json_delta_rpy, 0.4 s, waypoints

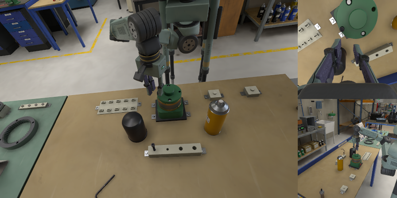R 645 -82 186, 0 0 -100, 32 95 0, 28. Base. Camera 1030 45 600, -61 -26 -75, -22 96 -15

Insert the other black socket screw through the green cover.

{"arm": {"position": {"x": 46.9, "y": 2.4, "z": -3.4}, "rotation": {"roll": -0.1, "pitch": -0.2, "yaw": 30.3}}, "base": {"forward": 0.0, "left": 0.1, "turn_left": 0.0}}
